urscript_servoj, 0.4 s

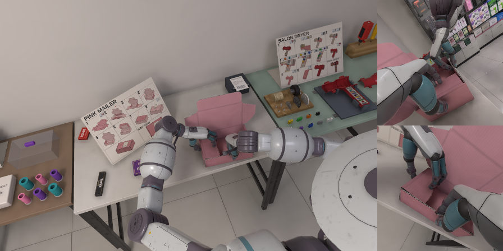R joints 62 31 -66 113 25 -93 72, 627 -9 916, -8 2 -100, 99 -9 -8, 0, tips 21 46 153, 29 63 154, 6 63 154. L joints 62 32 -46 76 101 -79 -72, 717 99 933, -4 -26 -96, 13 96 -26, 56, tips 21 -20 153, 30 -96 155, 5 -97 154. Torso joints 535. Base. Camera -27 309 2029, 63 -12 -77, -31 -94 -11
servoj([1.0853, 0.5346, -1.1570, 1.9734, 0.4416, -1.6150, 1.2606]) # right
rq_move(255) # right
set_thumb([0.021, 0.046, 0.153]) # right
set_index([0.029, 0.063, 0.154]) # right
set_middle([0.006, 0.063, 0.154]) # right
servoj([1.0876, 0.5587, -0.7976, 1.3261, 1.7640, -1.3811, -1.2492]) # left
rq_move(135) # left
set_thumb([0.021, -0.020, 0.153]) # left
set_index([0.030, -0.096, 0.155]) # left
set_middle([0.005, -0.097, 0.154]) # left
set_torso([0.535])
set_base([0.000, 0.000, 0.0000])

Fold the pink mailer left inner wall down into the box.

servoj([1.0820, 0.5340, -1.1614, 1.9623, 0.4413, -1.6080, 1.2565]) # right
rq_move(254) # right
set_thumb([0.025, 0.078, 0.139]) # right
set_index([0.028, 0.043, 0.144]) # right
set_middle([0.006, 0.055, 0.149]) # right
servoj([1.1090, 0.5547, -0.8317, 1.3207, 1.7022, -1.3776, -1.2248]) # left
rq_move(144) # left
set_thumb([0.022, -0.020, 0.153]) # left
set_index([0.030, -0.090, 0.154]) # left
set_base([0.000, 0.000, 0.0002])
